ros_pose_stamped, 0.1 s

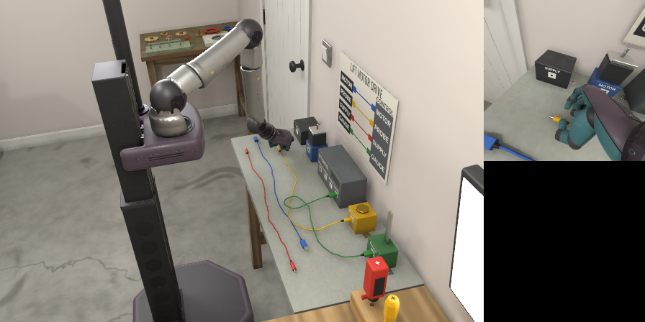R 483 257 26, 1 43 -90, 100 -3 0, 11, tips 17 28 106, 17 65 108, 6 43 74, -10 40 66, -21 39 60. Base. Camera 83 -1287 1044, 12 82 -56, 98 -19 -7
pose: {position: {x: 0.4832, y: 0.2572, z: 0.0261}, orientation: {x: -0.700, y: -0.680, z: -0.157, w: 0.153}}
gripper: {position: 0.0110}
thumb: {thumb_x: 0.0169, thumb_y: 0.0285, thumb_z: 0.1062}
index: {index_x: 0.0174, index_y: 0.0655, index_z: 0.1075}
middle: {middle_x: 0.0063, middle_y: 0.0435, middle_z: 0.0741}
ring: {ring_x: -0.0101, ring_y: 0.0400, ring_z: 0.0661}
little: {little_x: -0.0211, little_y: 0.0388, little_z: 0.0599}
base: {forward: 0.0000, left: 0.0000, turn_left: 0.000}

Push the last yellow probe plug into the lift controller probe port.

pose: {position: {x: 0.4822, y: 0.2618, z: 0.0220}, orientation: {x: -0.690, y: -0.689, z: -0.158, w: 0.159}}
thumb: {thumb_x: 0.0170, thumb_y: 0.0284, thumb_z: 0.1062}
index: {index_x: 0.0173, index_y: 0.0652, index_z: 0.1073}
middle: {middle_x: 0.0063, middle_y: 0.0436, middle_z: 0.0744}
ring: {ring_x: -0.0102, ring_y: 0.0402, ring_z: 0.0654}
little: {little_x: -0.0208, little_y: 0.0388, little_z: 0.0599}
base: {forward: 0.0002, left: 0.0000, turn_left: 0.000}
